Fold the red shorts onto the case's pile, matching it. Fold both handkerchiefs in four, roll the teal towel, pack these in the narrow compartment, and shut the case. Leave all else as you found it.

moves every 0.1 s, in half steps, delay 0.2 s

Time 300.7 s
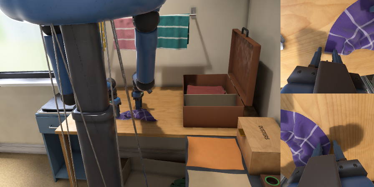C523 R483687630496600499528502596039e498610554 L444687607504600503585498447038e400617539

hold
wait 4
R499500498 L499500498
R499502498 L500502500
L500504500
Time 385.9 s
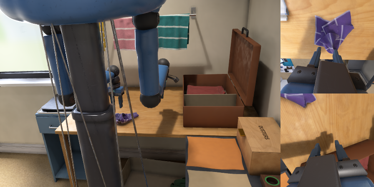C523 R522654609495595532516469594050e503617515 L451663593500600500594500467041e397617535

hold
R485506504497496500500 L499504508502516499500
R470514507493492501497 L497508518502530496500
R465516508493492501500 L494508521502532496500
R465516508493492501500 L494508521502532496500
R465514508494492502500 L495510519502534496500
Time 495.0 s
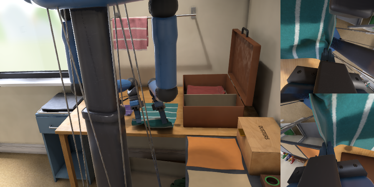C523 R523677556519587455514542589006e522605504 L485677561512589456486457411003e417605538

R501510504481500503500 L501510504481500503500
R501510504480500504500 L500510503480500504500
R499510506480500504500 L501510504480500504500
R501508507483500504500 L501510507481502503500
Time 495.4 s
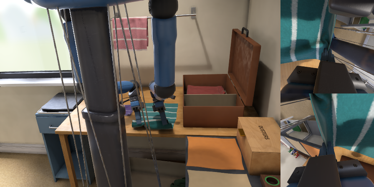C523 R523680556518581444513554583006e520604515 L485679562511583445487446417003e423605544

R500508510484500503490 L500508510483500504500
R502508512484500503500 L502508512483500504500
R502508514484500503500 L503508513484500503500
R502508514484500503500 L503506513486500502500
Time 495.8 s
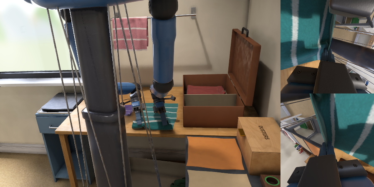C523 R523682558516573434512565575006e520602527 L485682564509574433488434425003e430604551

R503508516486500502500 L502506514486500502500
R503506513488500502500 L502506514487500503500
R501500507491500502500 L501504507491500502500
hold
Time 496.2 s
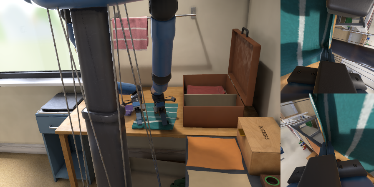C523 R524683561515566426511573567005e519596542 L486683567508566426489426433003e437602560

hold
R500500497
L500498500
hold
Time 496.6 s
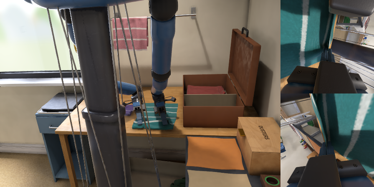C523 R524683562515564425510575566005e519595544 L486683567508566425490426434003e438601561

hold
hold
R500498503500500500510 L500498503500500500510
R499496506502500499514 L501496504500500500516
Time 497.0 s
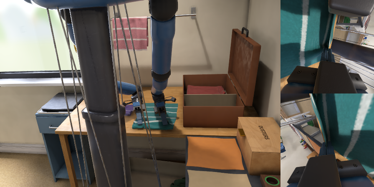C523 R524683562515564425510575566005e519595544 L486683568508565425490426434003e438601561

R499494506 L501496504
R501496502500500500520 L500496503500500500523
R501496502
R500496500500500500507 L500498500500500500513
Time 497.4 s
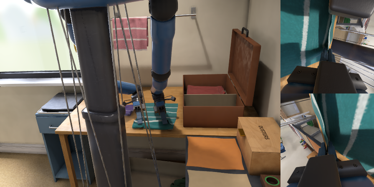C523 R524683563515565425511574566025e519595544 L486683569508566425490426434019e438601561

L500496500
R500498500 L500496500
hold
hold
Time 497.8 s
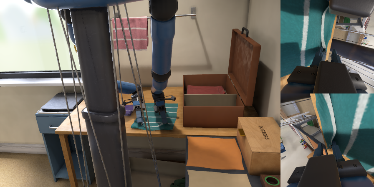C523 R524682563515565425511574566032e519595543 L486682569508566425490426434032e438601561

hold
R502496514504500499500 L502498514504500499500
R502494527510502500500 L502494527510500500500
R500494528513502500500 L500492528513500500500
R499492524512500498500 L499492524514500498500
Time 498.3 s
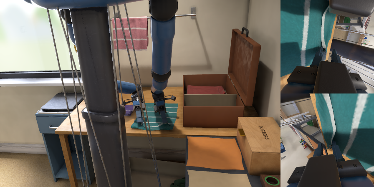C523 R524681566515568428511571569032e519595544 L486681572508568427489428431032e438601561

R500488516516500497500 L500488516516500497500
R499484508519500497500 L499484508519500497500
R501482502520500496500 L500482503520502496500
R500480500522500495500 L502482499522500495500
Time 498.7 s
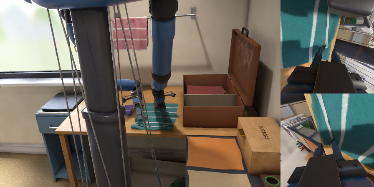C523 R524680570515574435512564576032e519598536 L486679576509575435489436424032e434603557

R499482496523500496500 L499484496523500496500
R499486493523500496503 L499486493523500496503
R497492487525500495500 L498490488526500497500
R497496481527500495500 L496496483527500495500
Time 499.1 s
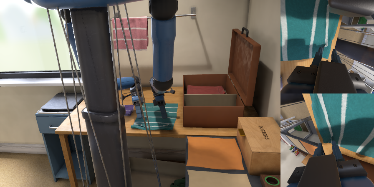C523 R524675570517584449514550586032e520603522 L486676576511585449487450414032e427604548

R496500477530500496500 L495500475529500494500
R497502474532500494500 L495502473532500494503
R495504473532500494500 L497502474532500494500
R494504474532500494500 L497502474532500494500
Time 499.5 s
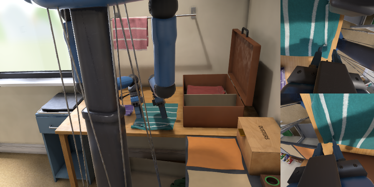C523 R523675566520593468515529594035e522605504 L486675571514594469485471406036e416605538

R495502475532500494500 L495502475532500494500
R496500477527500495500 L495502478529500494500
R498500486516500497500 L498500486517500496500
hold
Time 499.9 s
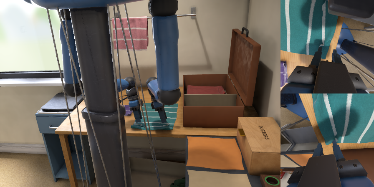C523 R522675560524597491516505599035e525603487 L485675566517598492485495401036e404603533

hold
R501500502500500500500
hold
hold
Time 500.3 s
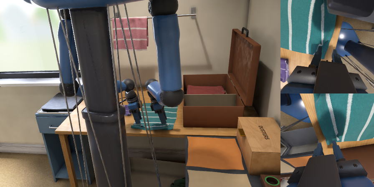C523 R522675559525597496516500599035e526603485 L485675565518598497485500401036e403602533

R500510497 L496510498
R500522497502500499500 L494520499
R500526497 L494524499502500499500
R500524497503500500500 L496524501
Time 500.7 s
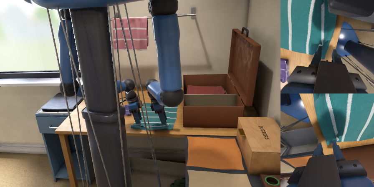C523 R522677558525597496516500599035e526603485 L484677564518598497485500401036e403602533

R500522497 L494524499
R502522496 L496522501
R502520499502498499500 L497520503502500499500
R500516503 L500516503503500500500
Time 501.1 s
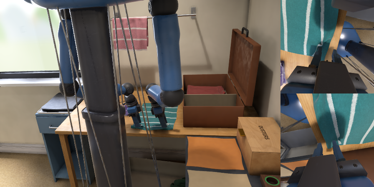C523 R522682558526597497516499599035e526603485 L483682565519598498484501401036e403602533

R500516503503500500500 L500516503503500500500
R501514504 L501514504
R501508502 L500508503502500499500
hold
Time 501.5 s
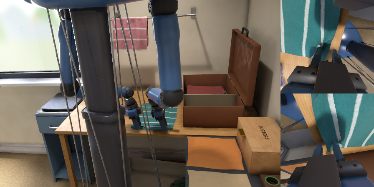C523 R523687558526597499515497599035e526603486 L483687565519598499484503401036e404603533

hold
hold
R500500500 L502500499
R500502500 L502502499
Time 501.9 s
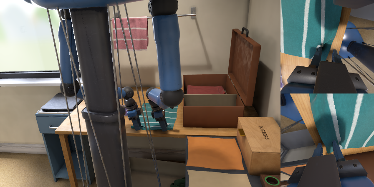C523 R523687558526597499515497599035e526603486 L483687565520598500484503401036e403603533

hold
hold
R500500500 L500502500
R500502500
hold
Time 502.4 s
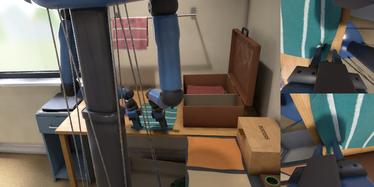C523 R523687558526597499515497599035e526603486 L483687565520598500484503401036e404603533

hold
L500502500
hold
hold
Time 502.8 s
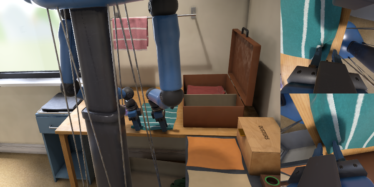C523 R523687558526597499515497599035e526603486 L483688565520598500484503401036e404603533

hold
R500502500
L500502500
hold
R502500499
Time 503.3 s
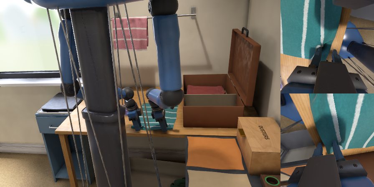C523 R523688558526597499515497599035e526603486 L483688565520598500484503401036e404603533

R502502499 L500502500
hold
hold
hold
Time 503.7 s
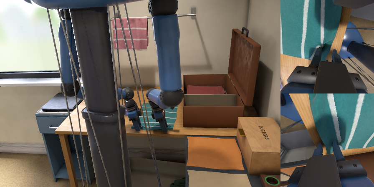C523 R523688558526597499515497599035e526603486 L483688565520598500484503401036e404603533

hold
R500502500 L500502500
hold
hold
R503504500 L500504500
R502502499500500500500
R500502500
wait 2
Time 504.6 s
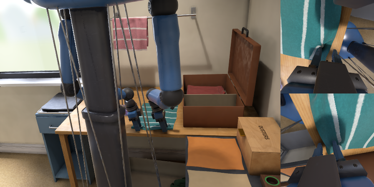C523 R523688558526597500515496599035e526603486 L483688565520598500485504401036e404603534

R500502500500500500495 L500502500498500501494
hold
hold
R501504502
hold
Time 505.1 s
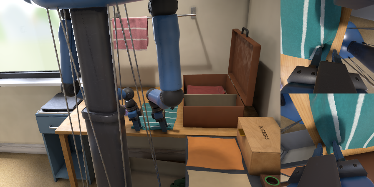C523 R523688558526597500515496599035e526603486 L483688565519598500485503401036e404603534

hold
R502502499499500498494 L500504500500500500494
hold
R502504499498500501494 L499502498500500500494
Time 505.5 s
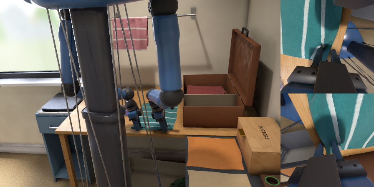C523 R523688559526597500515496599025e526603486 L483688565519598500485503401024e404603534

hold
R500504497500500500494 L500504500500500500494
hold
hold
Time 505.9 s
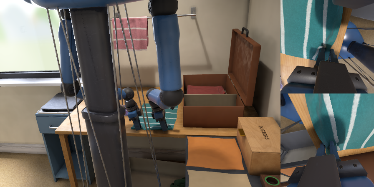C523 R523688559526597500515496599014e526603486 L483688566520598501485504401013e404603534

L499502498
hold
L500504500
hold
R500500500500500500500 L500500500
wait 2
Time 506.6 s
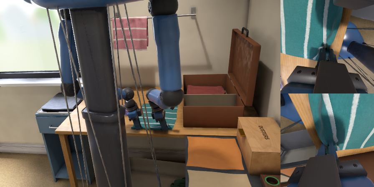C523 R523688558526597500515495599013e526603486 L483688565519598501485504401013e404603534

hold
hold
R500500500500500500497 L500500500500500500497
R500498500 L500498500
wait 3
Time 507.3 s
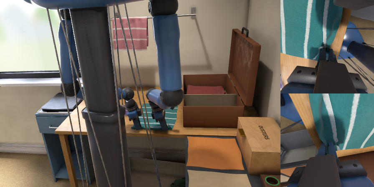C523 R523688558526597500515496599012e526603486 L483688565519598501485504401012e404603534

R500500500500500500497 L500500500500500500497
hold
R501500502500500500497 L500502500500500500497
hold
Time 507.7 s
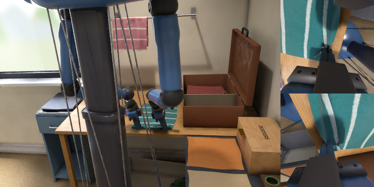C523 R523688558526597500515496599005e526603486 L483688565519598501485504401005e404603534

hold
hold
R500494500490500500500 L498492501491500502500
R500486500478500502507 L498484501480500504507
R500484500474500503500 L500480503475500505500
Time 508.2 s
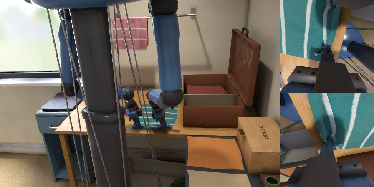C523 R523687558526597500515496599002e526603487 L483688565519598500485503401002e404603533

R500484503474500503500 L501482504477502504500
R501486507474502503500 L499486506475500505500
R502488509474502503500 L501488507474500506500
R502490509473500505500 L500490510473500505500
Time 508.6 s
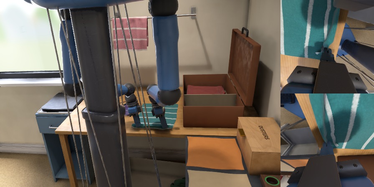C523 R523684559523595482515515598002e523605496 L483684566517597483484485402002e411604534

R502492509473500505500 L502492512473500505500
R502492512473500505500 L502492512474500506500
R502492512473500505500 L502492512474500506500
R502492512474500503500 L503494513474500503500
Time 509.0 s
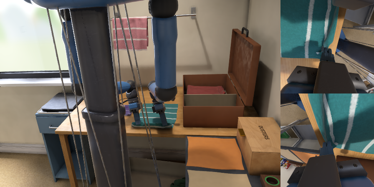C523 R523682561520590462515535592002e521605510 L484682568514592463485465408002e419605540

R503494513477500504500 L503494513477500504500
R503498513478500505500 L503496513478500505500
R502502514480500504500 L502500514480500504500
R502506514481500503500 L502504514481500503500
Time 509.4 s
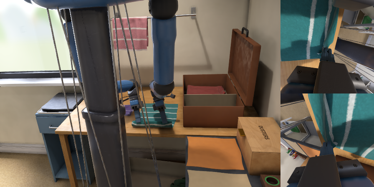C523 R523681564517582446513553584002e520602524 L484680571511584446487448416002e427604548

R503506516484500503500 L502508514484500503500
R503506516484500503500 L503508516484500503500
R503506516484500503500 L503506516484500503500
R501510517487498503500 L503504513487500503500
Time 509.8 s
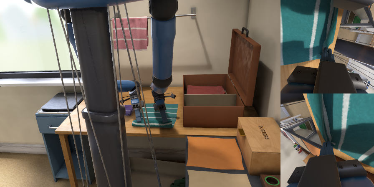C523 R524682567515574434512564575002e519597539 L484682574509575435488436424002e434602558

R502508514490498500500 L500504510490500503500
R501498504490500500500e497432596 L500504510491500502500
R500494497e500450565 L501500507493500501500
Re499480524
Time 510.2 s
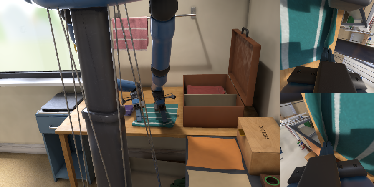C523 R524683570515567428511572569002e519585559 L485683577508569428490428431002e440599566

L500500497
hold
hold
hold
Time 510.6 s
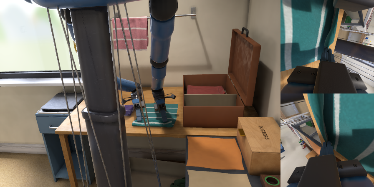C523 R524683570515566426511573568002e518582562 L485683577508567426490427433002e441598568

hold
L498498501
L498498501
hold
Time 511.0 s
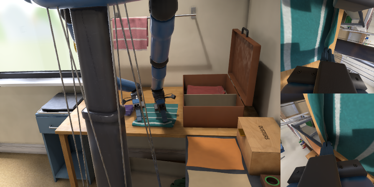C523 R524683570515566426511573568002e518582562 L485683577508567426490427433002e441598568

hold
R503506510507500499500e503526472 L501504507509502498500
R504510517512500498511e504546445 L503508513515502496510
R503506513512500498500e502544443 L503504510513500497500
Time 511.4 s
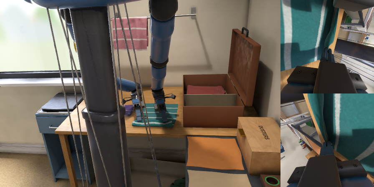C523 R524683571515567427511572568002e519584560 L485683578508568427489428432002e440599567

R502500509512500498518e502534452 L501498507510500500518
R501496502 L500494503507500499500
R500496500504500499526 L500496500504500499516
R500496503 L500498503
